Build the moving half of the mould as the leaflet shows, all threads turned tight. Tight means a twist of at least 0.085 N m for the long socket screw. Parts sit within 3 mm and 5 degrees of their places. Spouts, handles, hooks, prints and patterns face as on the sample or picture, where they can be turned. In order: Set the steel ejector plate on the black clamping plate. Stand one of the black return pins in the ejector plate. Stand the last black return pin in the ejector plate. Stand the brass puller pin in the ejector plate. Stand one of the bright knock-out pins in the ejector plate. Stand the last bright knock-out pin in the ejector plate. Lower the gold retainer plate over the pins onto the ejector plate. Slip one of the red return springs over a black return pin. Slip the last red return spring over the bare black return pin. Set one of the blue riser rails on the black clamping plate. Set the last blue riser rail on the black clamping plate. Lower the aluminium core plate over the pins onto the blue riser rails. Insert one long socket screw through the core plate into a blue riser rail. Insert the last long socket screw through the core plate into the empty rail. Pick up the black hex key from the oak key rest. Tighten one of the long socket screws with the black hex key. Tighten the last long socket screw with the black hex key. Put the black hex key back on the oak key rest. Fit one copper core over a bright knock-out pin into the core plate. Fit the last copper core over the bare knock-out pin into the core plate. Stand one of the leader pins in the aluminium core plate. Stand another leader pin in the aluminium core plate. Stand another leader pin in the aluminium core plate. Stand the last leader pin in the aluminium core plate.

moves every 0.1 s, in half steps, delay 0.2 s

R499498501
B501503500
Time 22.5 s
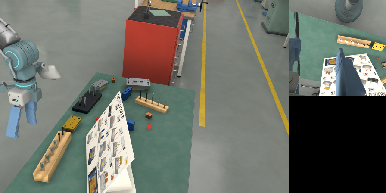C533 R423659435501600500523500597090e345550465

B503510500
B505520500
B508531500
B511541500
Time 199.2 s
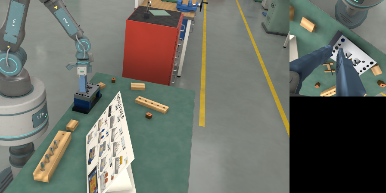C533 R444702566502600491490510599016e381567565

R609534526516466504540
R621540528517462505540
R625542530517460505524
R619546530516462504500
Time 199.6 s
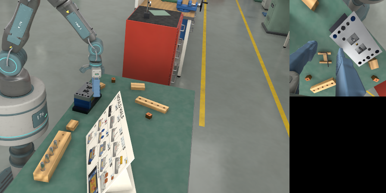C533 R464707571500600500469500595071e400574565

R598558523513468504500
R568568516509478503500
R535560507506488500500
R511540503
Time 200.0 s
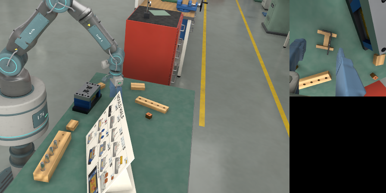C533 R485719576494600508448490585081e421588566

R500518500
hold
hold
hold
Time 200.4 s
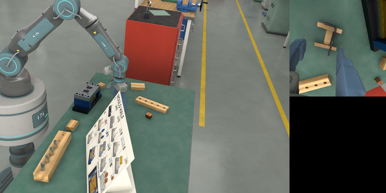C533 R487724577495599509447489584081e425592566

R497508497
R497518497500502500500
R497530500
R497532500
R497524500
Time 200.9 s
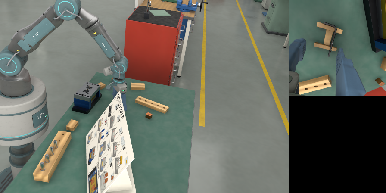C533 R487727576495599509447490584081e427593566

R499512499
R499502499
hold
R499498499500500500460
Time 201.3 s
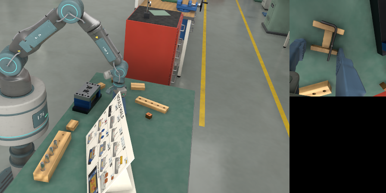C533 R487732577495599509448490584081e429595566

R499498499500500500460
R499498499500500500460
R497498500500500500460
R497498500500500500490
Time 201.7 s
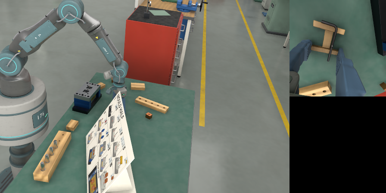C533 R487732577495599509448490585069e429596566

R497498500500500500490
R499498499500500500490
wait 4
R496490499
R496482499501498499500
R496474499501492499500
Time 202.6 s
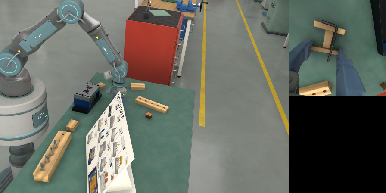C533 R487732577495599509448490585068e429595567

R494474500500484500500
R492482503499472501500
R490492504500462500500
R489498503500454500500
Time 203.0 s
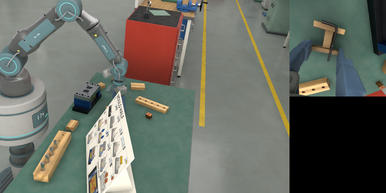C533 R486728577495599509441490580068e426593567

R489498503500452500500
R487498504500450500500
R487498504500450500500
R486498503499450499500
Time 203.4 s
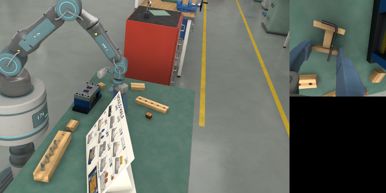C533 R484727578492599507419490558068e426593568

R486496503499450499500
R487496504500450500500
R489496503499450501500
R489498503499450501500
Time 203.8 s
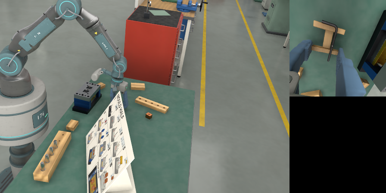C533 R482727579491600503404491525068e425592570

R489498503500450500500
R489498503500450500500
R487498502500450500500
R487498504499452499500
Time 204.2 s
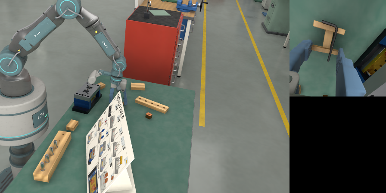C533 R480728580490600499401490490068e425592572

R487498504499454499500
R490500502500462500500
R492504500500470500500
R494512500501482499500
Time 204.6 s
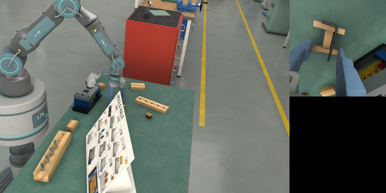C533 R478728581492600495410490458068e424591573

R496514501501490499500
R497510500
R499502499
hold
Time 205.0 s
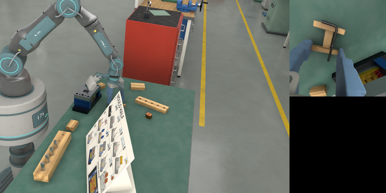C533 R478730581492600495415491447068e425592574

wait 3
R499498499
R499500499
R499502499
R497504500
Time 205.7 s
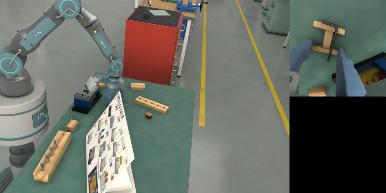C533 R478731581492600495415491448068e425592574

hold
R496502499
hold
R499498499
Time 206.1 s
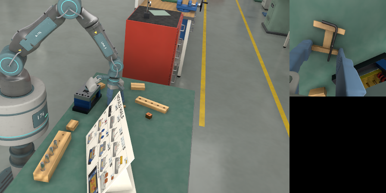C533 R478732581492600495415491448068e425593574

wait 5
R497498497500500500510
R497498497500500500507
hold
hold
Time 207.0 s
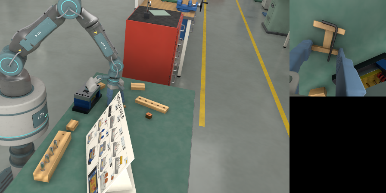C533 R478732581492600495415491448069e425593574

hold
hold
R497484500
R496472499504500501500
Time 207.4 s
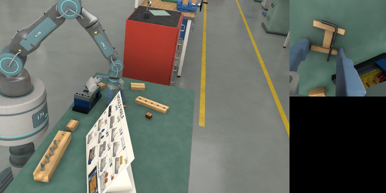C533 R478732581492600495415491448076e425593574

R499466499509500503500
R500472497513500507460
R506478497523502514460
R508482497536504521460
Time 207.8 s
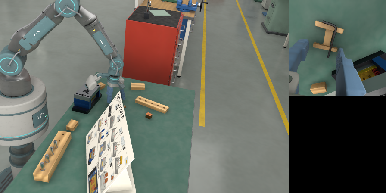C533 R478727581490599500416491447076e423591572

R511484497548504525500
R511482497555504529460
R513480498560504530474
R513478498558506529500
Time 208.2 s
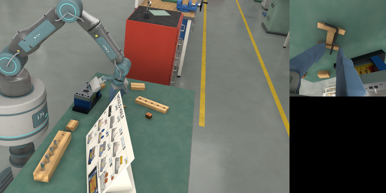C533 R480723580474592528416493447036e430597562

R511480497555506526500
R508480497550504523500
R506486497536504518500
R501490499521502512500
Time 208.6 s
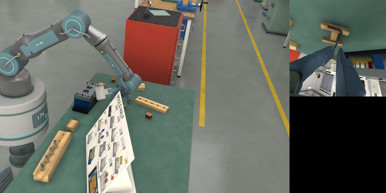C533 R483720580460569560415497447010e440611550

R497494500
R497498500504500501500
hold
hold
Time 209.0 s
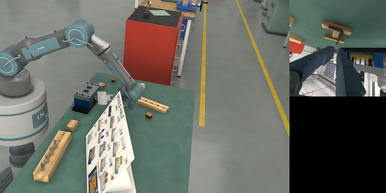C533 R484719580457561567415498447010e442616547

hold
R497508500
R500522500500502500500
R500536500
R499542499
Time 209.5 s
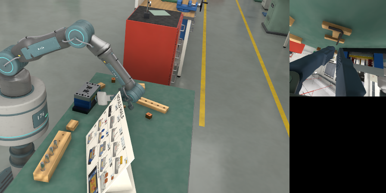C533 R483720580457560567415498447010e443617547

R497534500
R497522500
R499512501
R499508501
